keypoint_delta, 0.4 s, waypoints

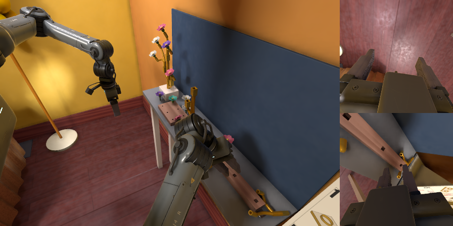R 179 500 324, 64 76 -9, 76 -64 -12, 28. L -290 547 714, 0 100 0, 43 0 -90, 94. Base. Camera 616, -2 64 77, 100 3 0

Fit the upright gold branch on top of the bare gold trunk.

R524507478514488474509489517 L500500500
